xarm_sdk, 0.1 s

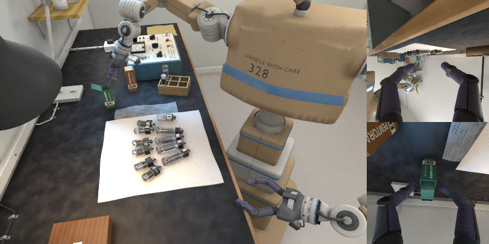R 272 -626 926, 38 -34 -86, 66 75 0, 56, tips 0 -36 146, 0 36 147. L 428 52 872, 0 -94 -34, 100 0 0, 56, tips 0 37 146, 0 -36 146. Camera 812 104 1468, -61 -41 -68, -54 84 -2
right.set_servo_cartesian([271.9, -625.6, 926.3, -179.8, 30.2, 138.5])
right.set_gripper_position(376)
right.move_thumb(0.0, -36.5, 145.9)
right.move_index(0.0, 35.8, 146.7)
left.set_servo_cartesian([428.2, 51.8, 872.1, 179.6, 69.9, 89.6])
left.set_gripper_position(376)
left.move_thumb(0.0, 36.5, 146.0)
left.move_index(0.0, -35.8, 146.3)

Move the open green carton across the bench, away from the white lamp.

right.set_servo_cartesian([274.0, -627.4, 919.6, -179.8, 30.2, 138.5])
right.set_gripper_position(325)
right.move_thumb(0.0, -34.5, 145.9)
right.move_index(0.0, 32.3, 146.2)
left.set_servo_cartesian([428.2, 52.0, 871.9, 179.7, 69.9, 89.7])
left.set_gripper_position(379)
left.move_thumb(0.0, 36.0, 145.6)
left.move_index(0.0, -36.2, 146.3)
